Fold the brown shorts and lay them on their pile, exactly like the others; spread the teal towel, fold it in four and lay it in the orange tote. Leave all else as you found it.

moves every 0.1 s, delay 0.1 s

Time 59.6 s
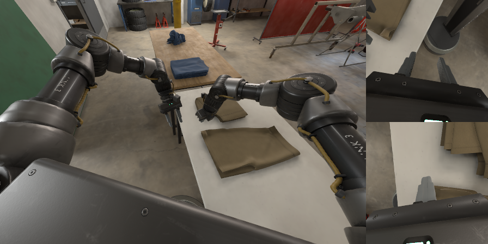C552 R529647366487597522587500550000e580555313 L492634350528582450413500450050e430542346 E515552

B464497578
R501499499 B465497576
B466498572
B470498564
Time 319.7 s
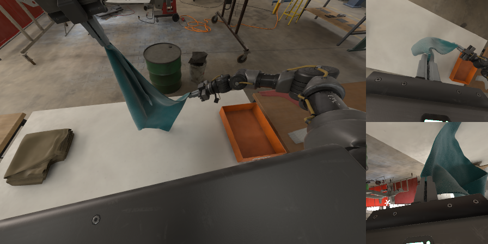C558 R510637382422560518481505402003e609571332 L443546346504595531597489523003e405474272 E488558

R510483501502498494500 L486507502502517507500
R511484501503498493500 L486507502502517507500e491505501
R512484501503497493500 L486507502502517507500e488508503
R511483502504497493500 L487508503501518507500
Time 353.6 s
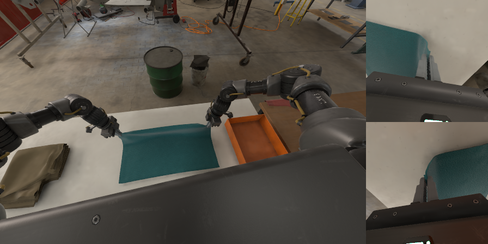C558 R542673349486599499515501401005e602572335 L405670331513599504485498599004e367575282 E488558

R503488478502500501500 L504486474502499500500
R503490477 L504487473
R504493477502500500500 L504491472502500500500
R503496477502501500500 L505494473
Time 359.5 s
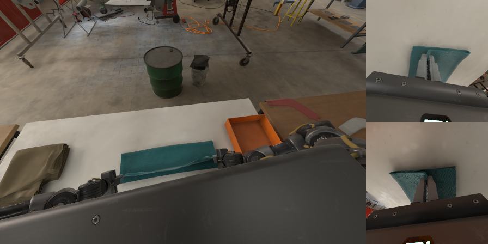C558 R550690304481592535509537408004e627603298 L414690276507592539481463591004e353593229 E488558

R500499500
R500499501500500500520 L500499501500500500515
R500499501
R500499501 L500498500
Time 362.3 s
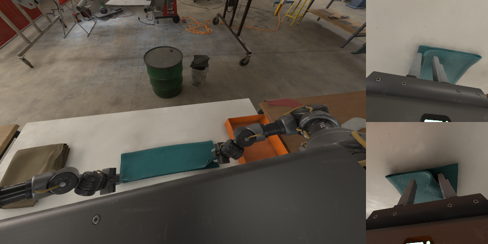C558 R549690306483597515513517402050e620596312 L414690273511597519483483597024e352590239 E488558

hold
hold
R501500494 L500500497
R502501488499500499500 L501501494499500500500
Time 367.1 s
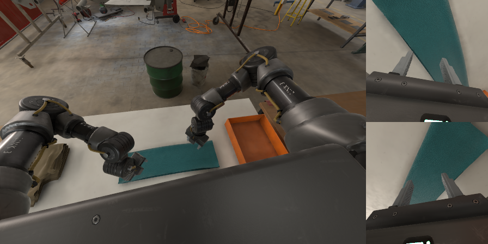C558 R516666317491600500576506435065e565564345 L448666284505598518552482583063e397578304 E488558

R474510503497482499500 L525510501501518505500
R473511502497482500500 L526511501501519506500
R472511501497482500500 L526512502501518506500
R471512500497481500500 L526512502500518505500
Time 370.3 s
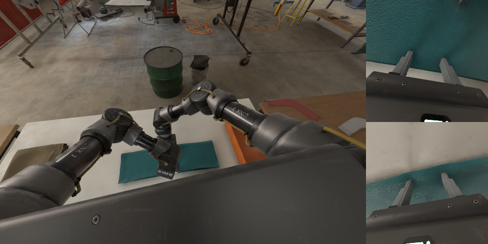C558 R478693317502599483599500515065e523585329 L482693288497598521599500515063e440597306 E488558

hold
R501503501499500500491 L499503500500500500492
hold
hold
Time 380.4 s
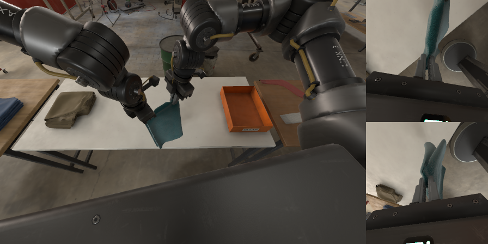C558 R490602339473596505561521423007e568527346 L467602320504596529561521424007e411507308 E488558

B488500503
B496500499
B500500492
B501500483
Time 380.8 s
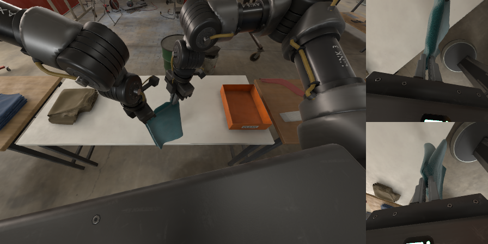C558 R490602339474596505561521423007e568527344 L467602320504596529561521424007e412507305 E488558

B500500472
L503499498 B500500463
R503498498 B500500455
B500500448
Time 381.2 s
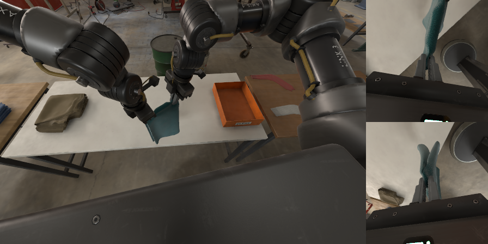C558 R490602339474596505561521423007e566527344 L468602320504596529562521424007e410507303 E488558

R501500501 B500500440
B500500434
B500500429
B500500424
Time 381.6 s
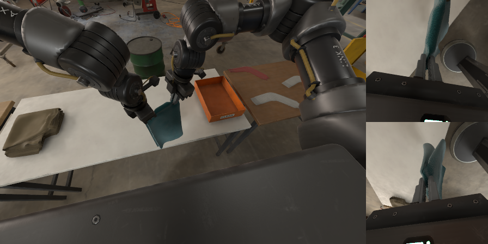C558 R491602339474596505561520424007e566527344 L468602320504596529562520424007e410507302 E488558

R502499499 L502499498 B500500419
B500500418
L501499499500501500500 B500500415
B500500415
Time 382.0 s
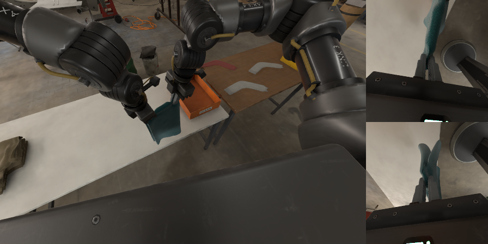C558 R491602339473596505561521424007e565527345 L468602320503596529562521424007e410507302 E488558

B500500414
B500500416
B500500419
B500500421
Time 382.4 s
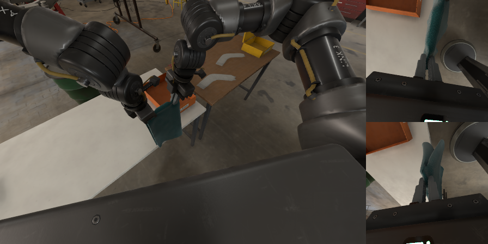C558 R491602339473596505561521424007e569527343 L468602320504596529562520424007e412507304 E488558

B500500428
B500500433
R499500499 L498500499 B500500440
B500500447
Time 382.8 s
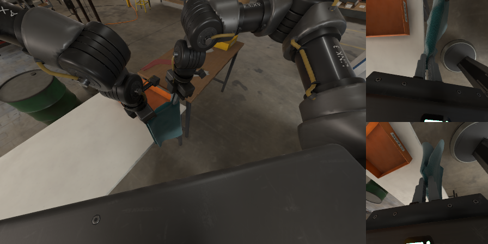C558 R491602339473596505561521424007e568527343 L468602320504596529562520424007e412507304 E488558

B500500454
B500500463
R499499500 B500500471
B500500480
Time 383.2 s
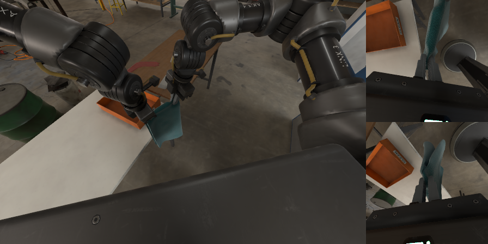C558 R491602339473596505561521424007e567527344 L468602320504596529562521424007e411507303 E488558

R498499500 L498500499 B500500489
R498500499 B503500499
B509500508
B519500516
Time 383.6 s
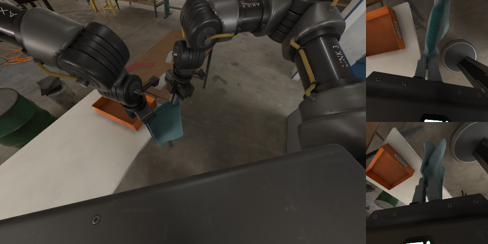C558 R490602339473596505561521424007e568527343 L467602320504596529562521424007e411507305 E488558

B530500524
R498502505 L498501504 B539501531
B547502538
L497501503 B554502542
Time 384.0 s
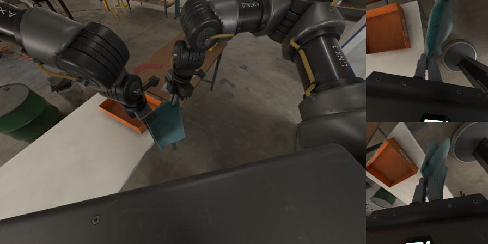C558 R490602339473596505561521424007e570527340 L467602320504596529561521424007e413507304 E488558

B560502544
B564503549
B567503553
R499500501500499500500 B568503552
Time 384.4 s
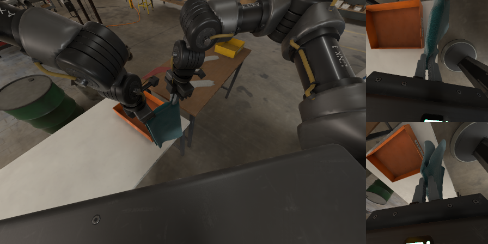C558 R490602339473596505561521423007e571527339 L467602320504596529561521424007e413507303 E488558

R498500501 L498500501500499500500 B568503551
B567503552
B563503548
B559503545
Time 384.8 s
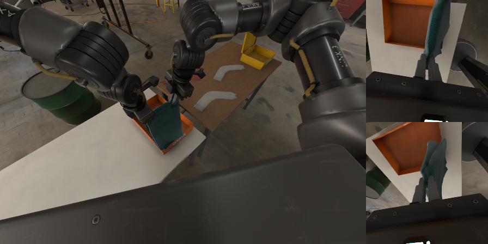C558 R490602339473596505561521424007e568527342 L467602320504596529561521424007e411507303 E488558

L500499497 B553502541
B545502533
B537501527
B528501521
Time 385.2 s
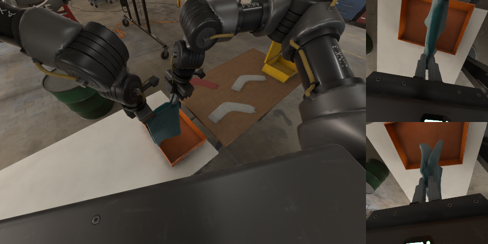C558 R490602339473596504561520424007e570527339 L467602320504596529561520424007e413507302 E488558

B518501513
R503498497 L502498497 B509501507
hold
hold
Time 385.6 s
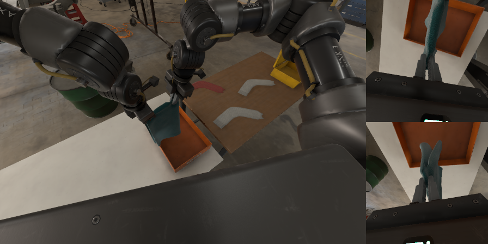C558 R490602339473596505561521424007e569527342 L467602320504596529561520424007e412507304 E488558

R501499498
hold
hold
B500500500
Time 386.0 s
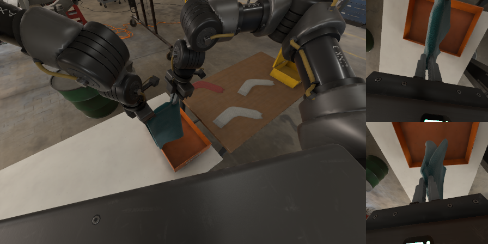C558 R490602339473596505561521424007e568527343 L467602320503596529561521424007e411507305 E488558

E512504
E532511
E549517
E548517
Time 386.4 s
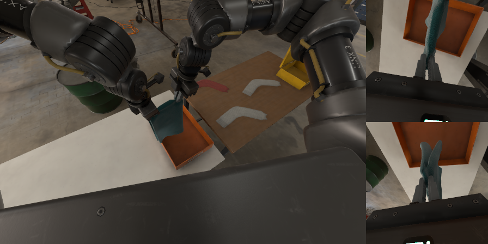C559 R497602340474596507556521420007e576527339 L473602323505596529556521420007e416507311 E492559

hold
hold
hold
hold
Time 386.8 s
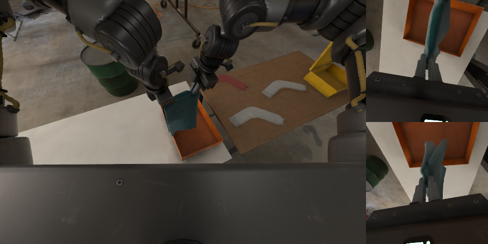C562 R512601340475596510544521413007e590526328 L486601326509596527544521413007e428506322 E500562

hold
hold
hold
hold
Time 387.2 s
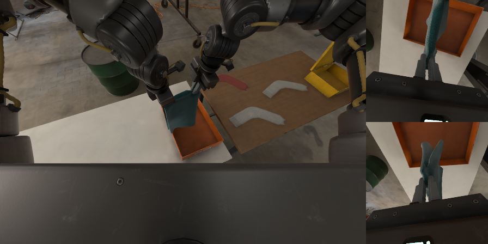C562 R512601340475596510544521413007e590526328 L486601327509596528544521413007e428506323 E500562

hold
hold
hold
hold
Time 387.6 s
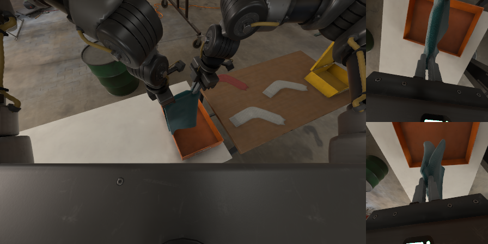C562 R512601340475596510544521413007e590526328 L486601327509596527544521413007e428506323 E500562

hold
hold
hold
hold
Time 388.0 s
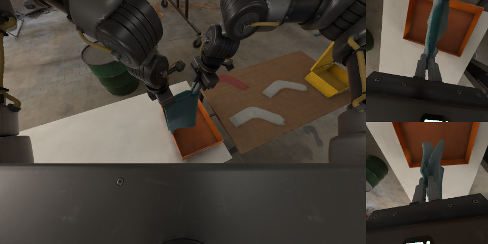C562 R512601340475596510544521413007e590526328 L486601327509596527544521413007e428506323 E500562

hold
hold
hold
hold
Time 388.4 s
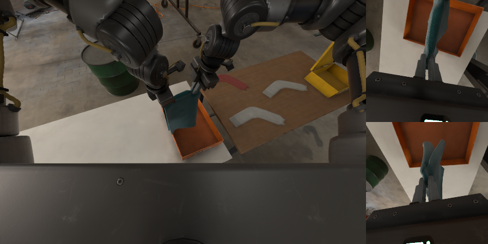C562 R512601340475596510544521413007e590526328 L486601327509596527544521413007e428506323 E500562

hold
hold
hold
hold
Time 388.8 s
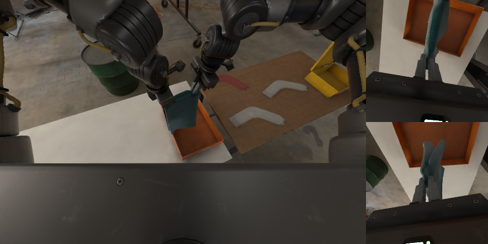C562 R512601340475596510544521413007e590526328 L486601327509596527544521413007e428506323 E500562

hold
hold
hold
hold
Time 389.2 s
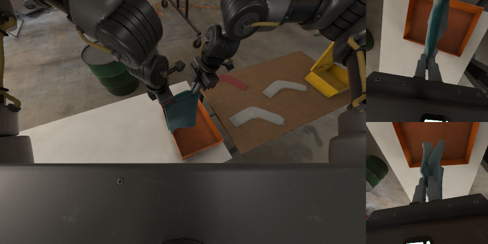C562 R512601340475596510544521413007e590526328 L486601327509596527544521413007e428506323 E500562

hold
hold
hold
hold
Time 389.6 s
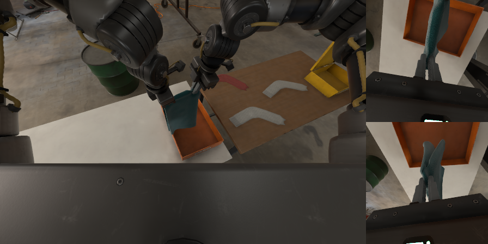C562 R512601340475596510544521413007e590526328 L486601327509596527544521413007e428506323 E500562

hold
hold
hold
R501499506501500500500 L501499506501500500500
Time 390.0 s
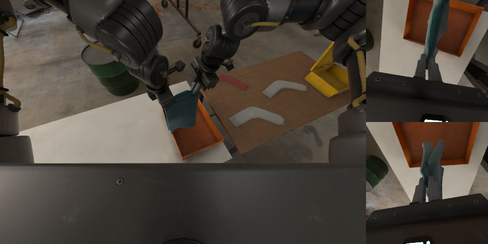C562 R512601340475596510544521413007e590526328 L486601327509596527544521413007e428506323 E500562

R502499513502500501500 L502499514502500501500
R504499522503500501500 L503499524503500502500
R505500529504500502500 L503500531504501502500
R504499533505501502500 L503500534505501502500
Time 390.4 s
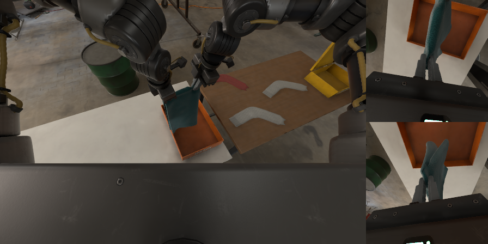C562 R513600346474596513543524413007e591526328 L487600333508595530543524413007e429507323 E500562

R503499533506501502500 L502499534506501502500
R502499532506501502500 L501498534506501502500
R501499531506501502500 L499498534506501502500
R500499532506501503500 L498499533506501502500e503502501
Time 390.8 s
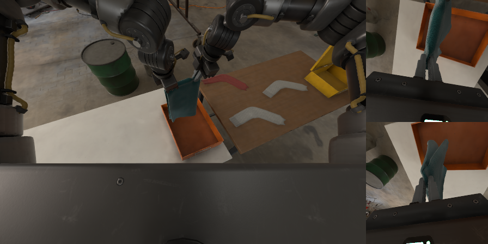C562 R514600359471594520541531414007e592528328 L488600347506593536541531414007e429509324 E500562

R499499531506501503500 L498499532506501502500
R498499531506502502500 L497499532506501502500
R496498531506502502500e493501502 L495499532505501503500
R494499530505501502500e492500502 L493499531505501503500
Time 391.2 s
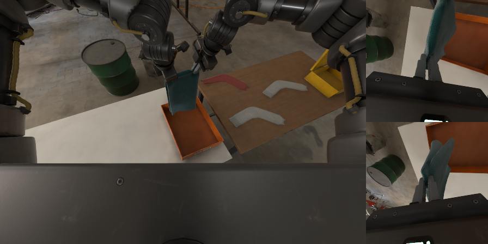C562 R514600372469591527538538416007e591530329 L487600360504590543538538416007e429511325 E500562

R492498530506501503500 L492499530506501502500
R491499530506501502500 L491499530506501502500
R490499530506501502500 L489499531506501502500
R488500533506501502500 L487500533505501503500
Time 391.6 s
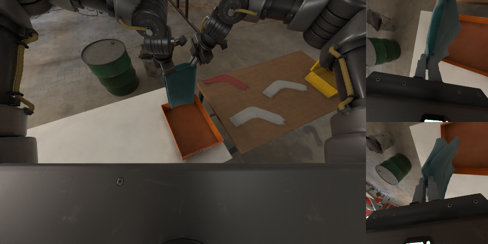C562 R510600384467588533536544418007e587531330 L483600373502587549536545418007e429513326 E500562

R485501536506501503500 L485501536506500502500
R484502537506500503500 L484502537506500502500
R484503537506500503500 L484503537506500502500
R486505534506500502500 L486505533506500503500
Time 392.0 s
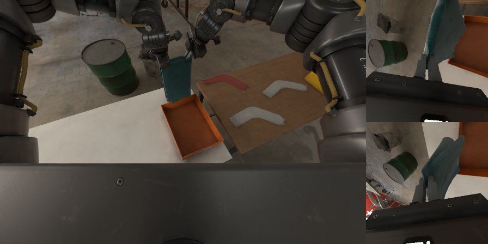C562 R505600398464585539534551421007e578534332 L477601387499584555534551421007e427516327 E500562

R489507528506500502500 L488506527506500503500
R493508518506500502500 L493508517505500502500
R497512508505501502500 L497512508504500501500
R500520500 L500521500
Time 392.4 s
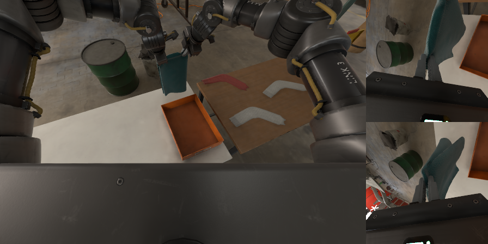C562 R501604408462581545533557425007e570539333 L473604397497580560533557425007e428520328 E500562

R502528495 L503528495e505516505
R504530491 L504530490e506514504
R505527488 L505526487
R508522482e520511499 L507522481
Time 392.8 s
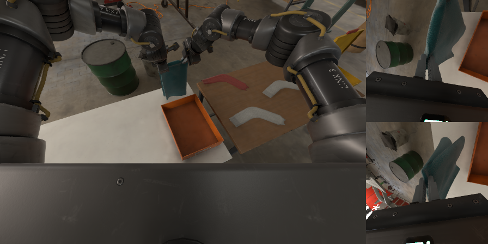C562 R501615406462580546532558425007e572546333 L474615395497579561532558426007e429526330 E500562

R510518476501500501500e526508497 L510518476501500501500
R512514473 L512515472
R513514471 L513514471
R512514472 L511514472
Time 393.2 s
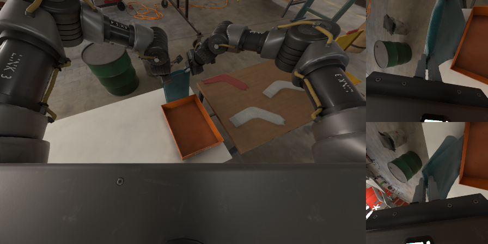C562 R505621398461580546532559426007e582550333 L478622387497579561532559426007e432530331 E500562

R511515474 L510515473
R510515475 L510515474
R510515474 L510514474
R511514474 L511514474
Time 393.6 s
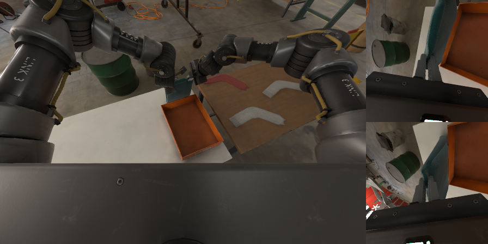C562 R510628386461580546532559426007e591553330 L483628375497579561532559426007e437534332 E500562

R511513474e516506494 L511513474
R509510478 L509510478
R506507484 L506507484
R503504491 L503505491
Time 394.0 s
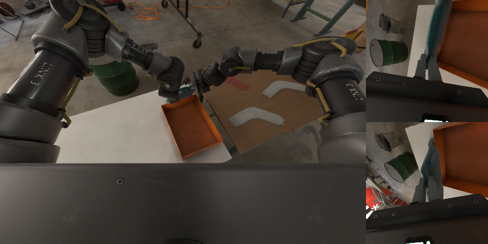C562 R513634377461580546532559426007e597557328 L486634365496579561532559426007e443538332 E500562

hold
hold
hold
hold
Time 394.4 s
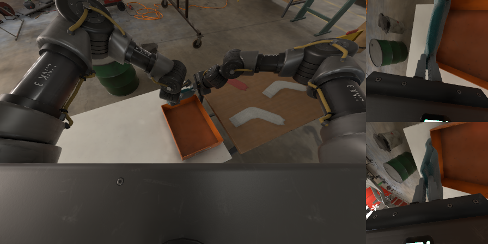C562 R514634375461580546532559426007e599558328 L487634364496579561532559426007e445539332 E500562

L500499500
R500500500
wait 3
R502502496 L501502495
R504505490500501500500 L504505490500500500500
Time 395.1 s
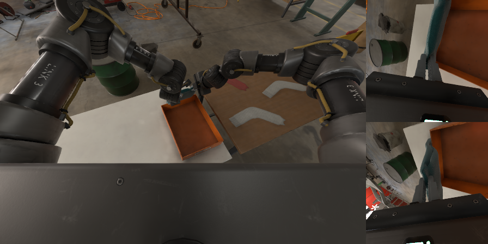C562 R514634376461580546532559426007e599558328 L487634364496579561532559426007e445539332 E500562

R507509484499501500500 L507509484499500500500
R508511480499500499500 L508511480
R509513478499500499500 L509513478498500499500
R509513478499500499500 L509514478
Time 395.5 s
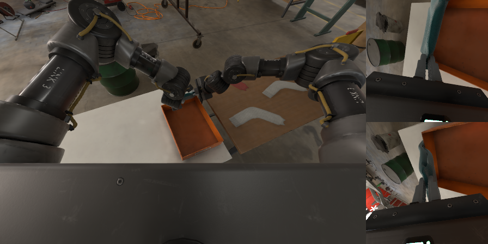C562 R517638369462581545532557425007e601560327 L490638357497580560532558425007e448542332 E500562

R509514478498500500500 L509514478498500499500
R509514479498500500500e509507495 L509514478
R510514478e509505495 L509514478498500500500
R509514478499500499500e508508495 L509514478498500500500
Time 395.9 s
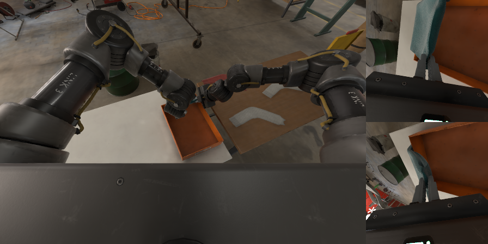C562 R521643360463582543532555423007e605562324 L494643349498581558533556424007e454546331 E500562

R509514479498500499500e508510494 L508513479498500499500
R508515479497500499500e507509495 L508515478498500499500
R509515478497500499500 L508515478497500499500
R509514478496500499500 L509515478496500499500
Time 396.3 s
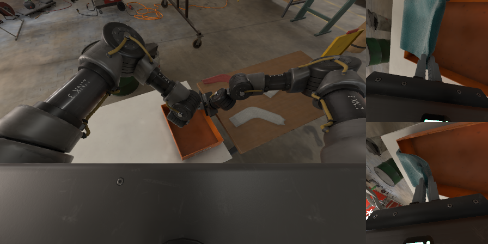C562 R524649352464584541533553422007e608566322 L497649340499583556533553422007e460551330 E500562

R510515477496500498500 L509515477495500498500e510512495
R509515477496500498500 L510515477495500498500e510511496
R509515478496500498500 L509515477495500498500
R509516478495500498500 L509516478495500498500
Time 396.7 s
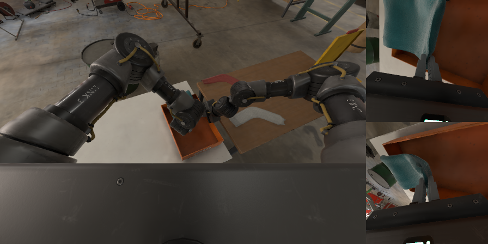C562 R528655343465586537534548419007e611569320 L501655332501586551535548419007e465556328 E500562

R509517479495500498500 L508516479496500498500
R508517480495500498500 L508516480496500498500
R508518481495500498500 L507518481496500498500
R507518482496500498500 L507519482495500498500
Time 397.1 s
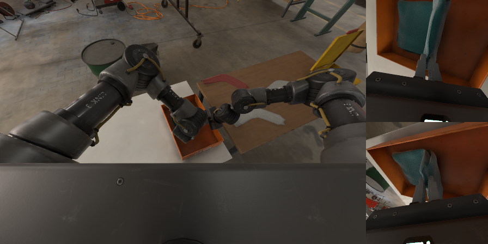C562 R531662335468589531535542416007e612573318 L504662323503589546536542417007e468563326 E500562

R507520483496500498500 L507520483495500498500
R506521484496500498500 L506520484496500498500
R506522485495500498500e499511496 L506522485496500498500e496524495
R506522486496500498500e499511496 L506523485496500498500e490530495
